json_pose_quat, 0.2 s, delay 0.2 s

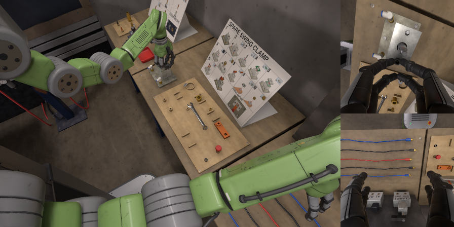R 561 -319 270, 0 0 -100, 0 100 0, 126, tips 18 -74 147, 18 74 147, -18 74 147, -18 -74 147. L 553 423 101, 0 0 -100, 96 29 0, 9, tips 18 12 146, 18 -13 145, -18 -6 143, -18 6 143. Base. Camera 299 -316 817, 15 53 -83, 88 -46 -14
{"right": {"position": [0.561, -0.319, 0.270], "rotation": [0.001, 0.000, -1.000, 0.001], "gripper": 0.126, "thumb": [0.018, -0.074, 0.147], "index": [0.018, 0.074, 0.147], "middle": [-0.018, 0.074, 0.147], "ring": [-0.018, -0.074, 0.147]}, "left": {"position": [0.553, 0.423, 0.101], "rotation": [0.000, -0.596, -0.803, 0.002], "gripper": 0.009, "thumb": [0.018, 0.012, 0.146], "index": [0.018, -0.013, 0.145], "middle": [-0.018, -0.006, 0.143], "ring": [-0.018, 0.006, 0.143]}, "base": [0.000, 0.000, 0.000]}

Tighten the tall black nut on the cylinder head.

{"left": {"position": [0.536, 0.426, 0.101], "rotation": [0.000, -0.907, -0.421, -0.002], "gripper": 0.000, "thumb": [0.018, 0.005, 0.143], "index": [0.018, 0.000, 0.140], "middle": [-0.018, 0.004, 0.141], "ring": [-0.018, -0.001, 0.140]}}
